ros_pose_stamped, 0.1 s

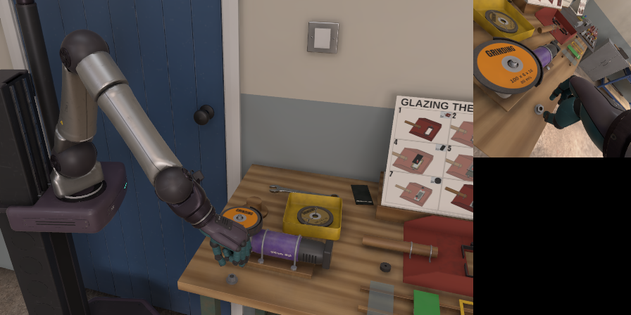R 508 -264 59, 0 0 -100, 100 -5 0, 16, tips 15 25 124, 16 68 125, 6 44 75, -10 40 66, -21 39 60. Base. Camera 577 -1032 735, -6 88 -47, 100 6 -2
pose: {position: {x: 0.5077, y: -0.2640, z: 0.0593}, orientation: {x: -0.725, y: -0.689, z: -0.001, w: 0.001}}
gripper: {position: 0.0158}
thumb: {thumb_x: 0.0149, thumb_y: 0.0252, thumb_z: 0.1239}
index: {index_x: 0.0155, index_y: 0.0684, index_z: 0.1249}
middle: {middle_x: 0.0063, middle_y: 0.0436, middle_z: 0.0746}
ring: {ring_x: -0.0099, ring_y: 0.0402, ring_z: 0.0664}
little: {little_x: -0.0209, little_y: 0.0388, little_z: 0.0597}
base: {forward: 0.0000, left: 0.0000, turn_left: 0.000}

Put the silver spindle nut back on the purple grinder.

pose: {position: {x: 0.5067, y: -0.2637, z: 0.0507}, orientation: {x: -0.725, y: -0.688, z: -0.001, w: 0.000}}
gripper: {position: 0.0159}
thumb: {thumb_x: 0.0150, thumb_y: 0.0251, thumb_z: 0.1239}
index: {index_x: 0.0154, index_y: 0.0686, index_z: 0.1249}
middle: {middle_x: 0.0061, middle_y: 0.0436, middle_z: 0.0744}
ring: {ring_x: -0.0099, ring_y: 0.0403, ring_z: 0.0667}
little: {little_x: -0.0214, little_y: 0.0389, little_z: 0.0598}
base: {forward: 0.0001, left: -0.0001, turn_left: 0.000}
